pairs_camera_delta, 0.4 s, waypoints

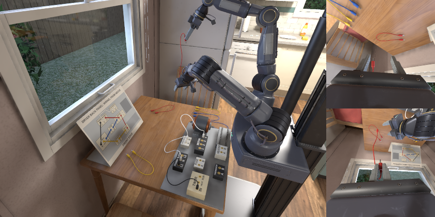R 142 -426 1128, -47 71 53, -11 55 -83, 10. L 113 -133 1261, -23 35 91, -93 19 -31, 60. Base. Camera 837, 2 -83 -56

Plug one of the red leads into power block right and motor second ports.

R: position x=+0 y=+0 z=+0 grip=-10 | L: position x=-1 y=+0 z=-1 rotation rx=+0.2 ry=-0.1 rz=+0.1 | base forward=+0 left=+0 turn_left=+0.0
